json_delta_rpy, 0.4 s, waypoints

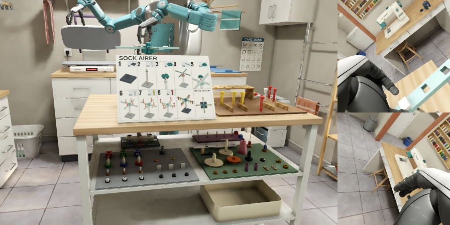R 389 -551 1311, 0 0 -100, 100 0 0, 96, tips 15 -12 123, 21 106 124, 4 106 125. L 393 90 1201, 6 -1 -100, -86 51 -6, 18, tips 15 -24 125, 16 -70 126, 6 -43 74. Base. Camera 1560 1115 1208, -78 -56 -27, -59 81 2

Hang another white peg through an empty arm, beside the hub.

{"right": {"position": {"x": 0.3, "y": 0.0, "z": 0.0}}, "left": {"position": {"x": 38.1, "y": 63.6, "z": 31.6}, "rotation": {"roll": 0.0, "pitch": 0.5, "yaw": 0.5}, "grip": 0.19, "thumb": {"thumb_x": -0.2, "thumb_y": 0.1, "thumb_z": 0.0}, "index": {"index_x": -0.1, "index_y": 0.2, "index_z": 0.0}, "middle": {"middle_x": -0.1, "middle_y": -0.1, "middle_z": 0.2}}, "base": {"forward": 0.1, "left": 0.0, "turn_left": 0.0}}
